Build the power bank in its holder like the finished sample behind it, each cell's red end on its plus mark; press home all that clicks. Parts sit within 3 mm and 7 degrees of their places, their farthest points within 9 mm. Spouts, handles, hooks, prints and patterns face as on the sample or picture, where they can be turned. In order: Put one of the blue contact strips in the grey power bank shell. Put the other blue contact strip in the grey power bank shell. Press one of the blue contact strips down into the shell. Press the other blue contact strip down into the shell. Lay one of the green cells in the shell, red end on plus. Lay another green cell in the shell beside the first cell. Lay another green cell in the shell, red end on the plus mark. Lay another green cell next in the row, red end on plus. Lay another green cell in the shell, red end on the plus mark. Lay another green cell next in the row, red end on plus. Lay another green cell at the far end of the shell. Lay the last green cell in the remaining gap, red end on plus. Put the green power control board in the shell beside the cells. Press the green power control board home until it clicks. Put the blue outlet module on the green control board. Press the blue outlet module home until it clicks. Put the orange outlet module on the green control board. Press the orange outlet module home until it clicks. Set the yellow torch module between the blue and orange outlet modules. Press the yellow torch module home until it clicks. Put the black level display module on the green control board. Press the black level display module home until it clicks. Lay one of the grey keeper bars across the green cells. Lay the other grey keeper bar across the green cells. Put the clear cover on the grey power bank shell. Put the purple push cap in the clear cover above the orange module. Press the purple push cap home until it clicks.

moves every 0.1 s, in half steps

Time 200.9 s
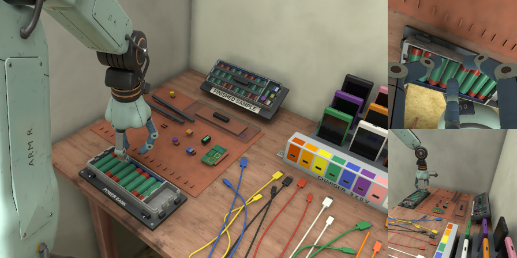C541 R470646394499600500567501426032t500476647i521512646m479512647e455528330

R605506520499526497500
R605506520501526498500
R603506519501524498500
R605508520501524498500
R596508520501524498500
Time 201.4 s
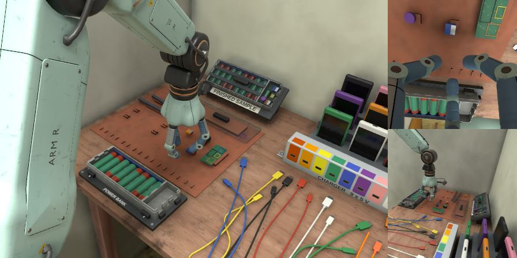C541 R496648400499600500550500413032t500476647i521512646m479512647e466533339

R584506517499522497500
R561502512499516497500
R538502507501508498500
R520502503501504498500
hold
